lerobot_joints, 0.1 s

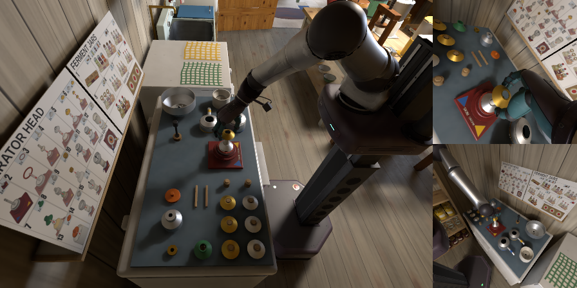R joints -31 59 -50 121 -60 -60 50, 486 -4 163, 1 1 -100, 87 48 1, 55, tips 15 12 124, 24 82 125, 6 82 125, -10 41 64, -21 40 58. Torso joints 882. Base. Camera 562 585 801, -4 -64 -77, -100 1 4
{"j1.pos": -30.5, "j2.pos": 59.3, "j3.pos": -50.1, "j4.pos": 120.7, "j5.pos": -59.7, "j6.pos": -60.2, "j7.pos": 49.7, "grip.pos": 57, "thumb_x.pos": 15.3, "thumb_y.pos": 11.9, "thumb_z.pos": 124.3, "index_x.pos": 23.7, "index_y.pos": 82.0, "index_z.pos": 125.3, "middle_x.pos": 6.0, "middle_y.pos": 81.5, "middle_z.pos": 125.5, "ring_x.pos": -9.6, "ring_y.pos": 40.7, "ring_z.pos": 64.3, "little_x.pos": -21.2, "little_y.pos": 39.8, "little_z.pos": 57.9, "t1.pos": 882.0, "forward.pos": 0.0, "left.pos": 0.0, "turn_left.pos": 0.0}

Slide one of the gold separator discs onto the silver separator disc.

{"j1.pos": -29.6, "j2.pos": 60.6, "j3.pos": -49.4, "j4.pos": 120.2, "j5.pos": -58.6, "j6.pos": -60.7, "j7.pos": 48.8, "grip.pos": 54, "thumb_x.pos": 15.7, "thumb_y.pos": 13.8, "thumb_z.pos": 124.2, "index_x.pos": 23.6, "index_y.pos": 81.2, "index_z.pos": 125.3, "middle_x.pos": 6.0, "middle_y.pos": 80.8, "middle_z.pos": 125.4, "ring_x.pos": -9.7, "ring_y.pos": 40.9, "ring_z.pos": 64.3, "little_x.pos": -21.0, "little_y.pos": 39.8, "little_z.pos": 57.8, "t1.pos": 881.9, "forward.pos": -0.1, "left.pos": 0.2, "turn_left.pos": 0.0}
